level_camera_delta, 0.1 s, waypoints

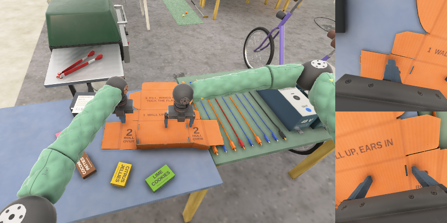R 89 745 576, 0 100 0, 100 0 7, 110. L -178 726 580, 0 100 0, 100 0 7, 0. Base. Camera 759, 4 75 66, 100 -5 0

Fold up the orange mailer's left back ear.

R501512499500498500501 L482505535500500501500 B500500500
